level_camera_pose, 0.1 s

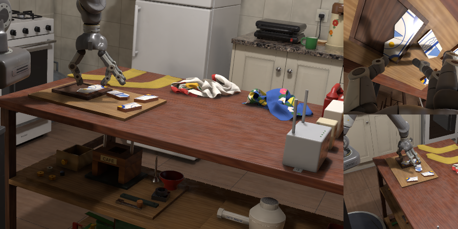R -254 480 1902, 5 100 -1, 100 -5 6, 62, tips 0 -44 176, 30 112 167, 0 42 178, -30 112 167. Camera 560, 2 30 96, 100 -8 0
R437620725505600499600495506062t500500500i500500500m500500500r500500500

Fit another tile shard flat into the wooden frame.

R443618721504600499590497543063t500499500i500510492m500501500r500510492
